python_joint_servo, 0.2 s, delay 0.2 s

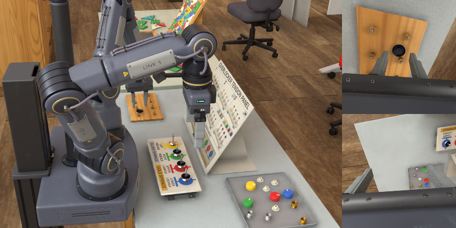R joints -50 -16 -38 90 -31 106 6, 300 -350 1269, 0 0 -100, 0 100 0, 110. L joints 36 16 -27 123 -6 25 44, 213 475 909, 0 0 -100, -99 -17 0, 42. Torso joints 577. Base. Camera 118 -1280 1839, 12 87 -49, 99 -12 1
right.servo_j([-0.875, -0.280, -0.667, 1.568, -0.534, 1.843, 0.100])
right.gripper.move(0.110)
left.servo_j([0.626, 0.283, -0.464, 2.141, -0.107, 0.441, 0.775])
left.gripper.move(0.042)
torso.move(0.577)
base.move(0.000, 0.000, 0.000)

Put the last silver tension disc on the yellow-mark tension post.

left.servo_j([0.621, 0.285, -0.465, 2.141, -0.109, 0.440, 0.781])
